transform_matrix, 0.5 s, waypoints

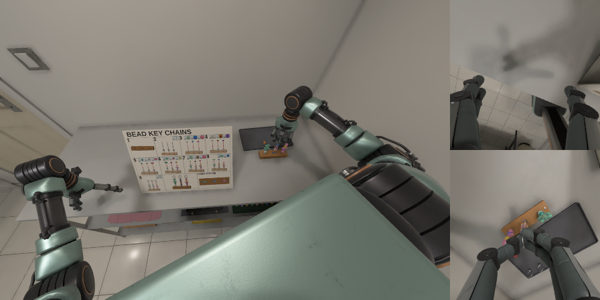R 414 -467 925, 0 0 -100, 80 60 0, 0, tips 0 -5 144, 12 3 145, -12 5 146. L 522 339 876, 0 0 -100, 0 -100 0, 126, tips 0 75 145, 12 -74 147, -12 -74 147. Base. Camera 119 -34 1486, 52 -26 -81, -44 -90 0
right matrix: -0.598 0.802 -0.003 0.414 0.802 0.598 -0.002 -0.467 0.000 -0.004 -1.000 0.925; gripper: 0.000; thumb: 0.000 -0.005 0.144; index: 0.012 0.003 0.145; middle: -0.012 0.005 0.146
left matrix: 1.000 0.000 -0.002 0.522 0.000 -1.000 0.002 0.339 -0.002 -0.002 -1.000 0.876; gripper: 0.126; thumb: 0.000 0.075 0.145; index: 0.012 -0.074 0.147; middle: -0.012 -0.074 0.147
base: 0.000 0.000 0.000

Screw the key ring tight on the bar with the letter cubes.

right matrix: 0.244 0.970 0.001 0.416 0.970 -0.244 0.003 -0.469 0.003 0.000 -1.000 0.926; thumb: 0.000 0.018 0.129; index: 0.012 -0.013 0.136; middle: -0.012 -0.016 0.135
left matrix: 1.000 0.000 -0.001 0.522 0.000 -1.000 0.002 0.340 -0.001 -0.002 -1.000 0.876
base: 0.001 0.000 0.001
